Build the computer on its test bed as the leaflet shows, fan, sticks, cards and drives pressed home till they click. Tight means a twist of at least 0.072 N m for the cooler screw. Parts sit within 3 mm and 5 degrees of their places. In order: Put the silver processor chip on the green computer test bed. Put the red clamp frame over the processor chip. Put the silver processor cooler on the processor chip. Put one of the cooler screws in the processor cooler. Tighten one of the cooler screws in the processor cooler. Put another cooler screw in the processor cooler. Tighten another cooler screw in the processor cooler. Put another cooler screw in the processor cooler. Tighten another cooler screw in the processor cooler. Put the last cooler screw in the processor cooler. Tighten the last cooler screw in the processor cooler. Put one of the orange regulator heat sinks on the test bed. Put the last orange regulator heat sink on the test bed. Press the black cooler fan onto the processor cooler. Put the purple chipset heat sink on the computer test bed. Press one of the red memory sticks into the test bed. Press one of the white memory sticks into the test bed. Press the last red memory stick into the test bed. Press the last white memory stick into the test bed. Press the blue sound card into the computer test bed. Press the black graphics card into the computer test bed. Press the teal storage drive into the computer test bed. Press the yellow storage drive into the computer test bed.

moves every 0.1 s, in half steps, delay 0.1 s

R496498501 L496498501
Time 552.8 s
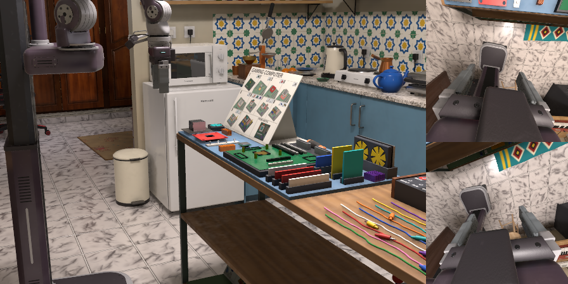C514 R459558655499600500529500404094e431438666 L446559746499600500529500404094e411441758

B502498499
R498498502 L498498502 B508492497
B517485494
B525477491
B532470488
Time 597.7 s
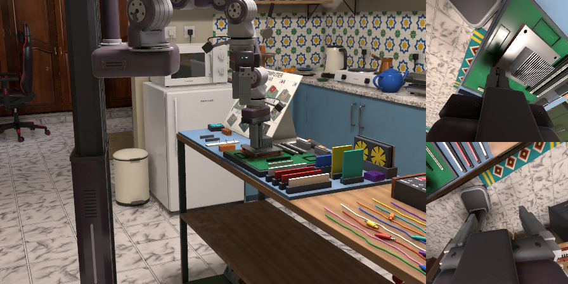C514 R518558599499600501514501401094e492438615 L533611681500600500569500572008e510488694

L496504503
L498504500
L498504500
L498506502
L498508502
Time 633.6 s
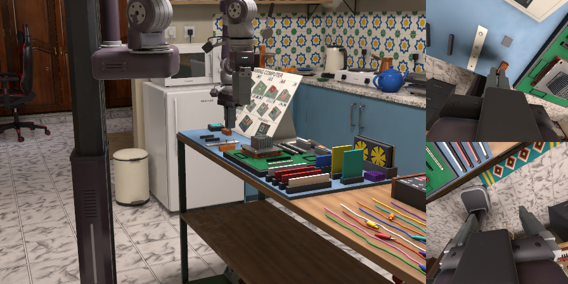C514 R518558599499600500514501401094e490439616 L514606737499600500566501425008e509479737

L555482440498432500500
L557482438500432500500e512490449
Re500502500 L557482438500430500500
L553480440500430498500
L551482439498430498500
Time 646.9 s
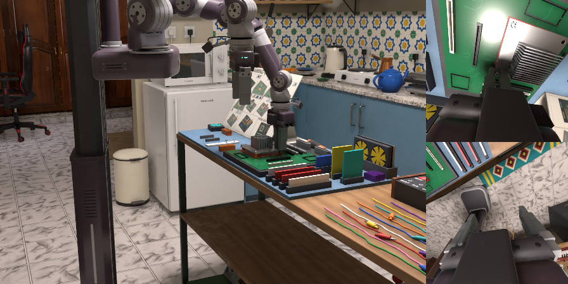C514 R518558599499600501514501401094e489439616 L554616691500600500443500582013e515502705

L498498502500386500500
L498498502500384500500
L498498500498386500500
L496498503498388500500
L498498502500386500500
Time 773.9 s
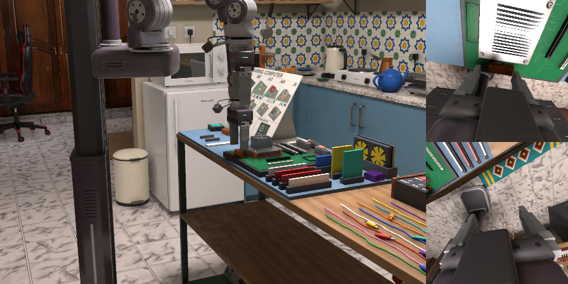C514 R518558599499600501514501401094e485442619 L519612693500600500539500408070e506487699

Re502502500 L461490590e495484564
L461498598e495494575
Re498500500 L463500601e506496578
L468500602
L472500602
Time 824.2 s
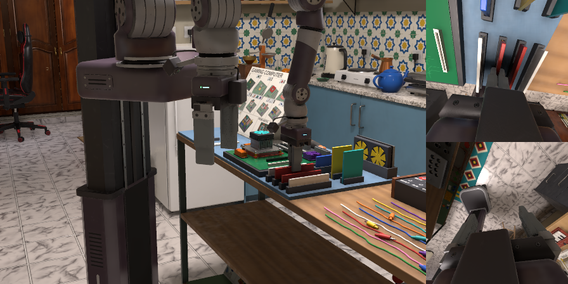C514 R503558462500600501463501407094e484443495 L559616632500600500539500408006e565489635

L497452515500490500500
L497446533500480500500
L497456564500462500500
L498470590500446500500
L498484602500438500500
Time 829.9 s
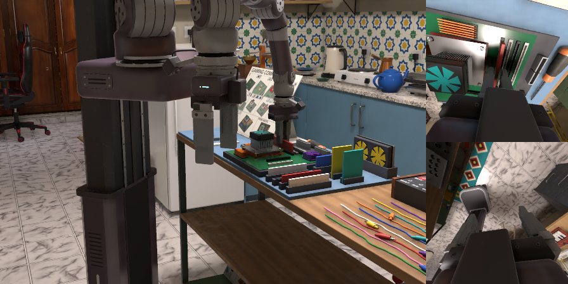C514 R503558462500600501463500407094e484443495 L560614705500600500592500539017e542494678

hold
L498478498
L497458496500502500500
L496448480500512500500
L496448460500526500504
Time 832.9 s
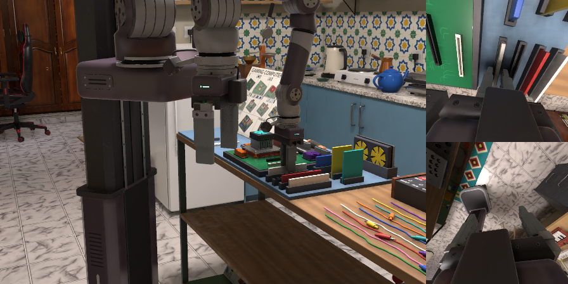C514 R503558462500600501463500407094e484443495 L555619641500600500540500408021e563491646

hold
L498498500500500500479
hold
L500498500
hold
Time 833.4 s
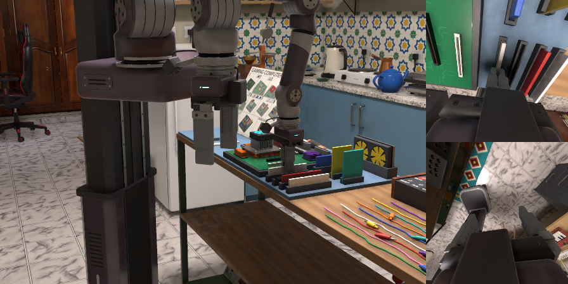C514 R503558462500600501463501407094e484443495 L555619641500600500540500408006e563492646

hold
hold
L498488500
L498476500
L498468498
L500464502500498500500
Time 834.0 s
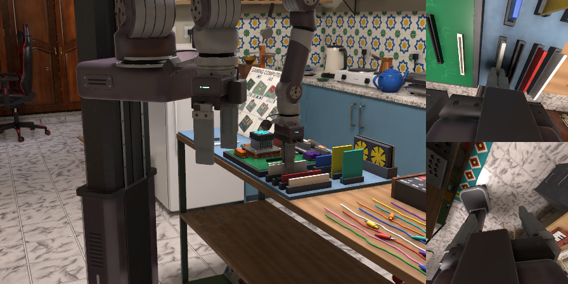C514 R503558462500600501463500407094e484443495 L555616641500600500540500408006e563490646

L512460518500488500500
L528460537500472500500
L541468561500456500500
L546474578500446500500
L542480587500438500500
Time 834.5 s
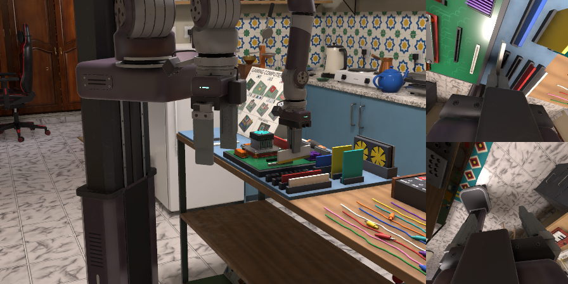C514 R503558462500600501463501407094e484443495 L562607651500600500561500421006e561480649

L536484589500436500500
Re502500500 L529484592500436500500e477502539
L517484594500434500500
L505482595502434500500
L495484597502436500500
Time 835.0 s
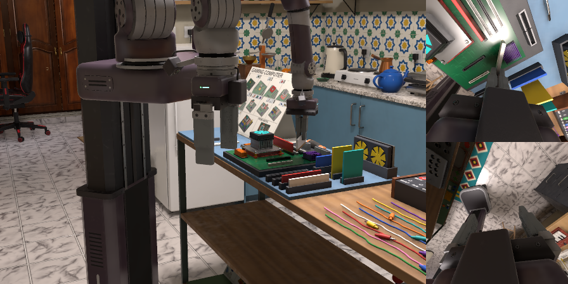C514 R503558462500600501463501407094e484443495 L571603675500600499595500470006e555478660

L485488597502436500500
L478492594502438500500
L469504590502440500500
L467518580500448500500
L476534554502466500500
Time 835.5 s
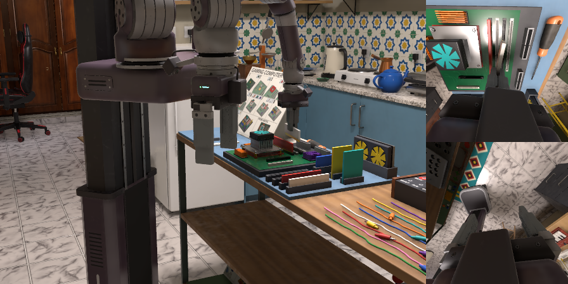C514 R503558462500600501463501407094e484443495 L566602701500600499596500528006e546482673

L487542525502484500500
L493528506
L498508498
hold
hold
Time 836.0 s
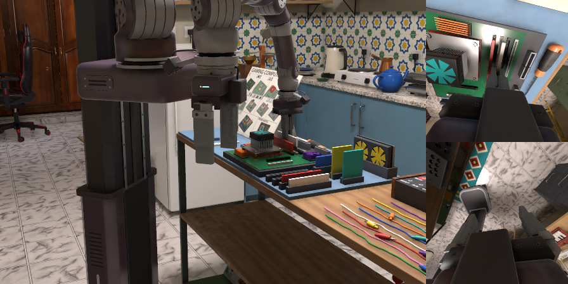C514 R503558462500600501463500407094e484443495 L564609706500600500592500539006e543491677

hold
hold
L500504500
L502508500
L502510500
L500510498
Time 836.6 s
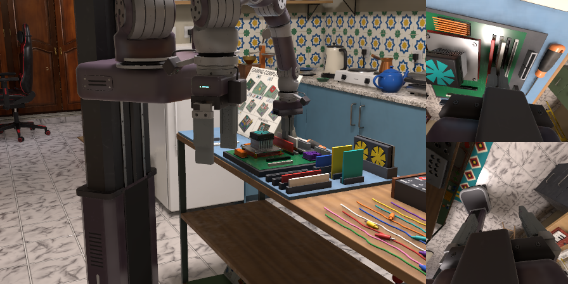C514 R503558462500600501463500407094e484443495 L564610706500600500592500539006e544492677

L498506498
L496500499
L495502497
L497504496
L498508498
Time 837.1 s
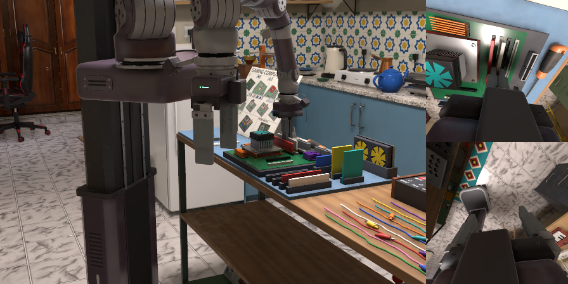C514 R503558462500600501463501407094e484443495 L564611706501600500592499539006e544493678

L498512498
hold
L498514498
hold
hold
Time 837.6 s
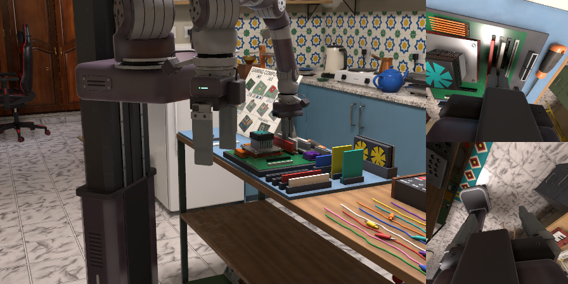C514 R502558461500600501463501407094e484443495 L564611706501600500592499539006e544494678

L500504498
L500494498500500500500
L500490500
L502490502
L500498498
L499506496
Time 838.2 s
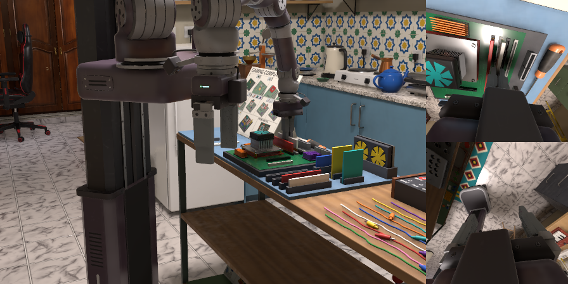C514 R503558462500600501463500407094e484443495 L564611707501600500592499539006e544492677

L497506496
L496502499
L496502499500500502500
L498504498
L500508500
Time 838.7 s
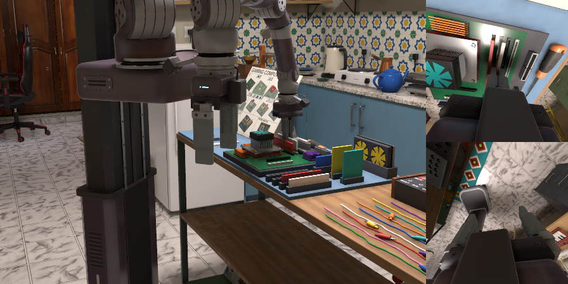C514 R503558462500600501463501407094e484443495 L564611706500600500592500539006e544493677

L498512498
hold
hold
hold
L498504502
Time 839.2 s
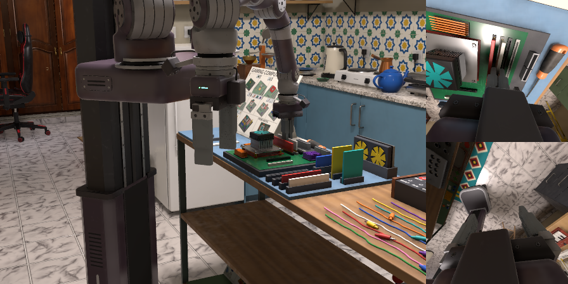C514 R502558462500600501463501407094e484443495 L564612706500600500592500539006e544494678

L497498505
hold
L497498505
L497500505
L497502505
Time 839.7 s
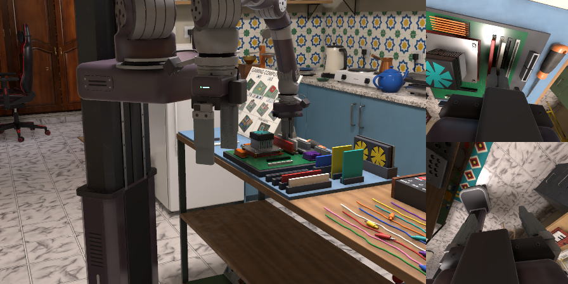C514 R503558462500600501462501407094e484443495 L564612706500600500592500539006e544494678

L497506505
L497510505
hold
hold
hold
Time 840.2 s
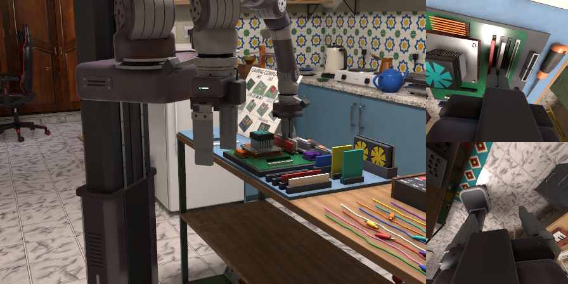C514 R503558461500600501463501407094e484443495 L564612706500600500592500539006e544494678

L497504505
L497498505
hold
hold
hold
L497502505
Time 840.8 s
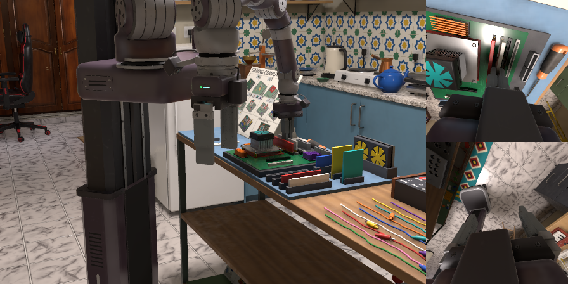C514 R503558462500600501463500407094e484443495 L564612706500600499592500539006e544494678

L497506505
L497510505
hold
hold
hold
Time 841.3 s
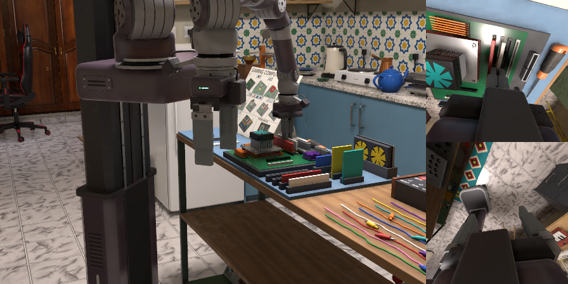C514 R503558461500600501463501407094e484443495 L564612706500600500592500539006e544494678

L497504505
L497498505
hold
hold
hold
L497502505
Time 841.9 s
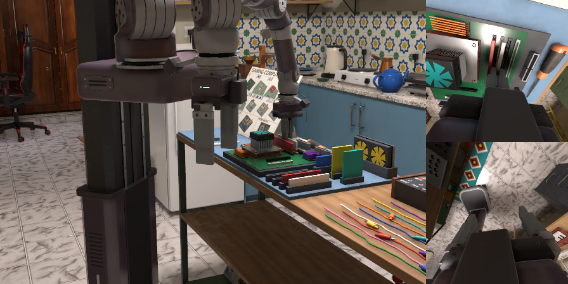C514 R503558462500600501463500407094e484443495 L564612706500600499592500539006e544494678

L497506505
L497508505
L497510505
hold
hold
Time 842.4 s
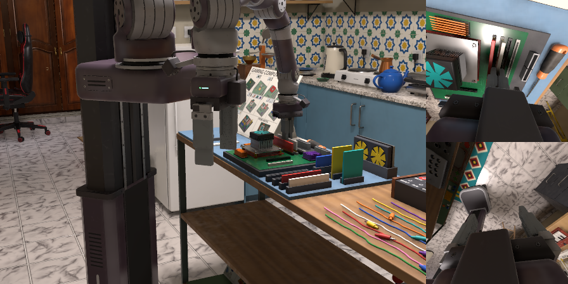C514 R503558461500600501463501407094e484443495 L564612706500600500592500539006e544494678

L498516502
L500522500500498500500
L500526500
L500530500
L500530500
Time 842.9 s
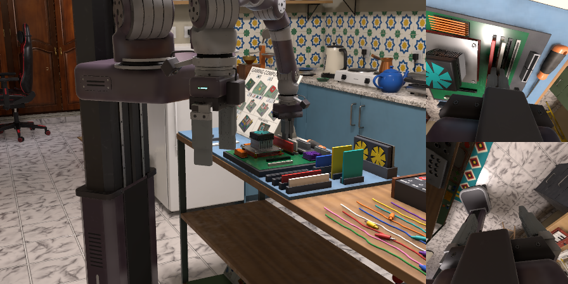C514 R502558461500600501463501407094e484443495 L564613706500600500592500539006e544495678

hold
L500518500500500500500
L500514500
L500508500
L500504500
hold
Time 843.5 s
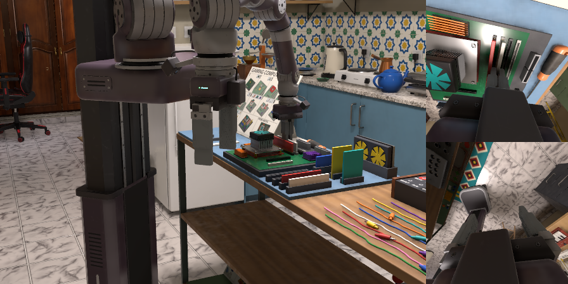C514 R502558462500600501463501407094e484443495 L564613706500600500592500539006e544495678

hold
hold
L500498500
L500496500
L500494500
hold
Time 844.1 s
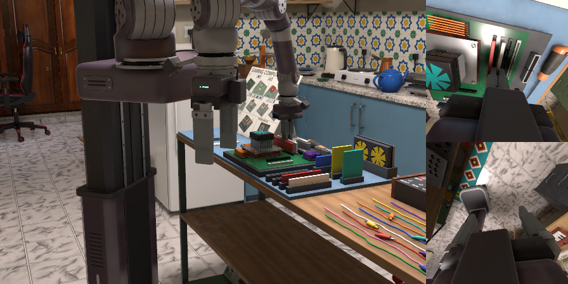C514 R503558462500600501463500407094e484443495 L564613706500600500592500539006e544495678

hold
L502496502496500509500
L504498501492500520500
L504498501493500518500
L504498501498500509500
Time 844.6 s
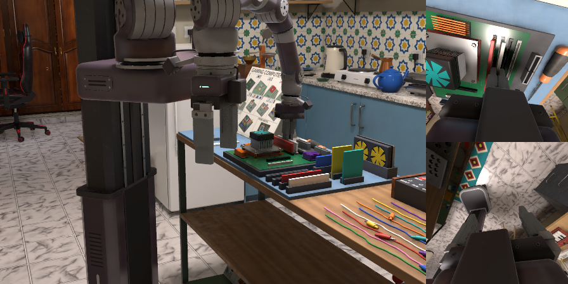C514 R503558462500600501462500407094e484443495 L564613706491600496591510539006e546498677

L502498502501500504500
L500498502500500502510
L500498500502500500507
hold
hold
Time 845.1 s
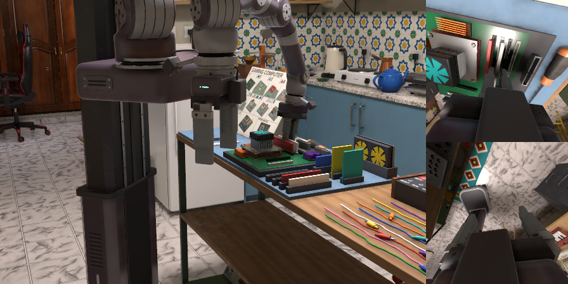C514 R503558462500600501463500407094e484443495 L565613707487599494591514539013e547500677

hold
L500492498
L500484500
L502474500
L502470500
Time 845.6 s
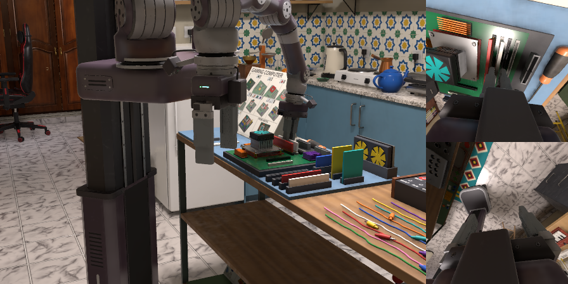C514 R503558462500600501463500407094e484443495 L565611707487599495591514539013e548499677

L500478500
hold
hold
hold
L504498471505516485500
L506498438509534472508
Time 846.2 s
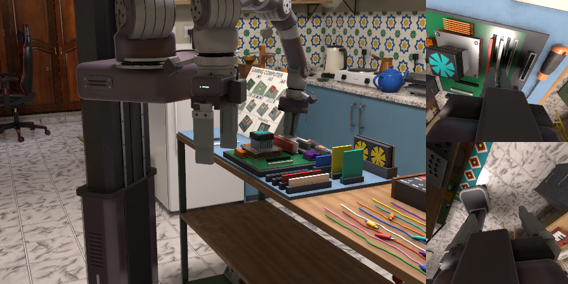C514 R503558462500600501463500407094e484443495 L566608707487599495591514539013e547495676

L501494412506546478500
L497494396502554491500
L496496391500556500500
L498498390498558500500
L498498390498558500500
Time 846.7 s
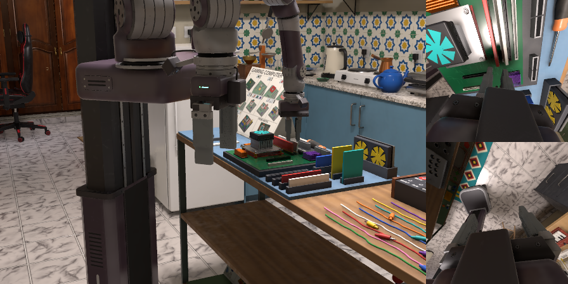C514 R503558462500600501463500407094e484443495 L566607684500600501600500498021e550483668

L496498389498558500500
L496498389498558500500
L496498389500558500500
L498496388500558500500
L497496386498558500500
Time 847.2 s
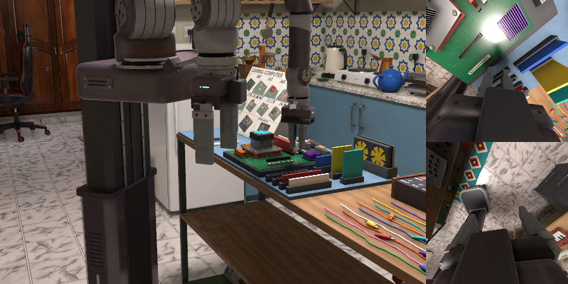C514 R503558462500600501463500407094e484443495 L565607655500600501585500447021e559479652

Re500502500 L496498389498556500500e540498414
L497498393498556500500
L496498409498548500500
L496498429498536500500
L498498462498520500500
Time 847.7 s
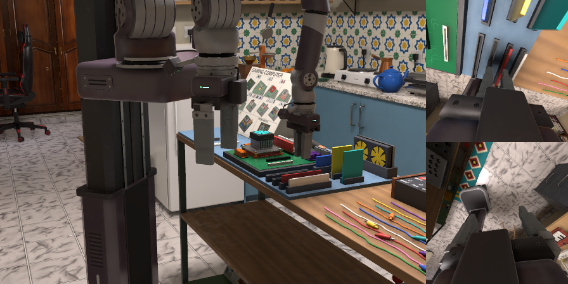C514 R503558462500600501463500407094e484443495 L564606627500600501548501412021e567478628

hold
L498500500
hold
hold
hold
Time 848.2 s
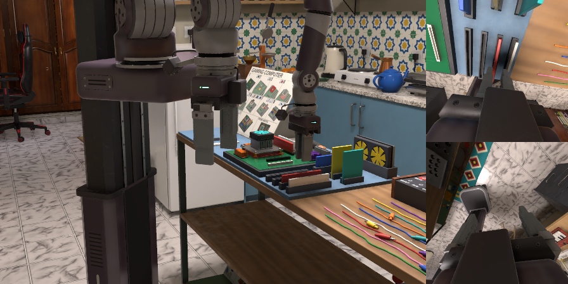C514 R503558462500600501463501407094e484443495 L564606622500600500540500408021e568478623

L496518503
L495538505
L497544505
L497540505500502498500
L498536502
